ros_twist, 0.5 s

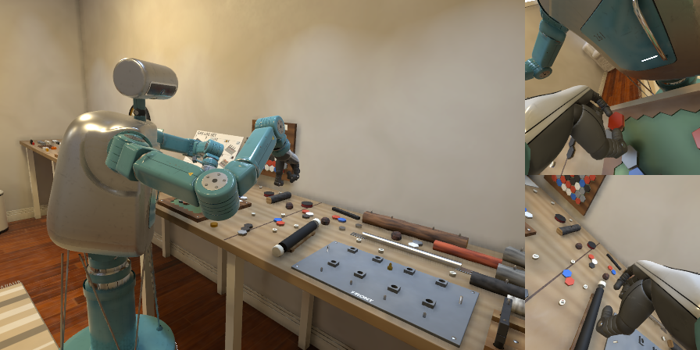R 582 -222 189, 4 2 -100, 88 48 4, 23, tips 17 21 106, 16 73 107, 6 44 74. L 334 60 63, -2 -4 -100, 45 89 -4, 16, tips 17 -25 107, 18 -67 108, 6 -45 62. Base. Camera 200 -1125 446, 30 93 -22, 95 -30 5

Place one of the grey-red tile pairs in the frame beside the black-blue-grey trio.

right_twist: {linear: {x: 0.000, y: 0.000, z: 0.000}, angular: {x: 0.00, y: 0.00, z: 0.00}}
right_gripper: {position: 0.023}
right_thumb: {thumb_x: 0.000, thumb_y: 0.000, thumb_z: 0.000}
right_index: {index_x: 0.000, index_y: 0.000, index_z: 0.000}
right_middle: {middle_x: 0.000, middle_y: 0.000, middle_z: 0.000}
left_twist: {linear: {x: -0.014, y: -0.014, z: -0.059}, angular: {x: 0.01, y: 0.00, z: -0.13}}
left_gripper: {position: 0.001}
left_thumb: {thumb_x: 0.000, thumb_y: 0.000, thumb_z: 0.000}
left_index: {index_x: 0.000, index_y: 0.000, index_z: 0.000}
left_middle: {middle_x: 0.000, middle_y: 0.000, middle_z: 0.000}
cmd_vel: {linear: {x: 0.000, y: 0.000}, angular: {z: 0.000}}
